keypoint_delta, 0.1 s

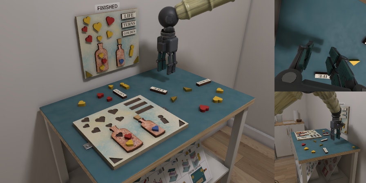R 128 414 992, 0 100 0, 69 0 -72, 44. Base. Camera 477, -1 47 88, 100 2 0

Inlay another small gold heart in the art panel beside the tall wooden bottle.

R519500551501499503496499498 B500500500
